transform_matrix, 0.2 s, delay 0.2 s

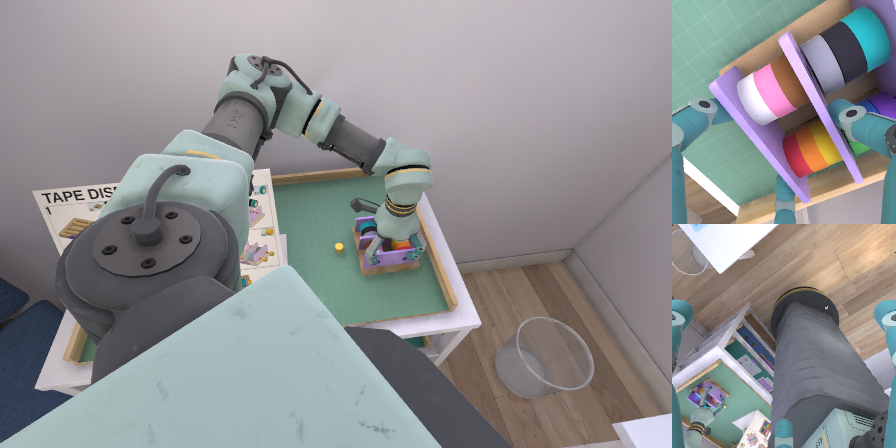R 333 -332 543, 0 0 -100, -99 11 0, 142, tips 0 -82 147, 71 41 147, -71 41 147. L 428 305 70, 0 0 -100, 51 86 1, 79, tips 0 46 147, 42 -23 147, -42 -23 147. Base. Head 51 51. Camera 73 59 684, 39 49 -78, 78 -63 0
right matrix: -0.105 -0.994 -0.005 0.333 -0.994 0.105 0.001 -0.332 -0.001 0.005 -1.000 0.543; gripper: 0.142; thumb: 0.000 -0.082 0.147; index: 0.071 0.041 0.147; middle: -0.071 0.041 0.147
left matrix: -0.860 0.510 0.005 0.428 0.510 0.860 0.004 0.305 -0.002 0.006 -1.000 0.070; gripper: 0.079; thumb: 0.000 0.046 0.147; index: 0.042 -0.023 0.147; middle: -0.042 -0.023 0.147
base: 0.000 0.000 0.000
head: 0.895 0.897

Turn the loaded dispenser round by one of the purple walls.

right matrix: -0.106 -0.994 -0.005 0.333 -0.994 0.105 0.002 -0.332 -0.001 0.005 -1.000 0.543
left matrix: -0.685 0.728 0.000 0.378 0.728 0.685 -0.001 0.297 0.000 0.000 -1.000 0.070; gripper: 0.061; thumb: 0.000 0.038 0.146; index: 0.037 -0.018 0.147; middle: -0.038 -0.019 0.146
